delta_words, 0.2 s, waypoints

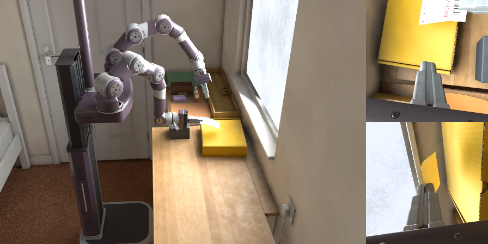R 98 1060 1785, 100 7 0, -7 100 -2, 0. L 138 988 1932, 27 85 -46, -95 31 1, 0. Base. Camera 1209, 0 51 86, 100 0 0

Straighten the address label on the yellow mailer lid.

R right 0 tipaway 0 open 1 L right 0 tipaway 0 open 2 B537500499
